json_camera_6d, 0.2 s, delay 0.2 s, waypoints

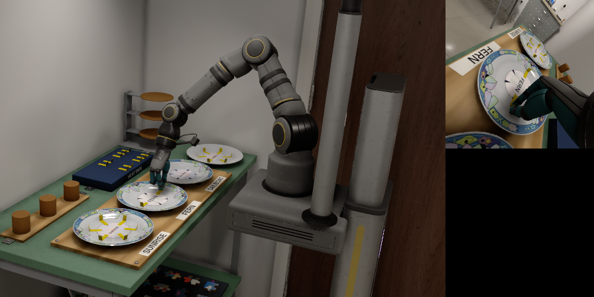R -185 113 1730, -1 89 45, -48 39 -79, 0, tips 13 30 105, 14 42 105, 6 37 58. Base. Camera 731, 8 -94 -34
{"arm": {"position": [-0.185, 0.113, 1.730], "rotation": [0.878, 0.225, -0.423, -0.479, 0.391, -0.786], "gripper": 0.000, "thumb": [0.013, 0.030, 0.105], "index": [0.014, 0.042, 0.105], "middle": [0.006, 0.037, 0.058]}, "base": [0.000, 0.000, 0.000]}

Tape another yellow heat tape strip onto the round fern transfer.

{"arm": {"position": [-0.188, 0.083, 1.726], "rotation": [0.871, 0.226, -0.435, -0.490, 0.387, -0.781], "gripper": 0.006, "thumb": [0.012, 0.026, 0.105], "index": [0.013, 0.052, 0.105], "middle": [0.006, 0.037, 0.061]}, "base": [0.000, 0.000, 0.000]}
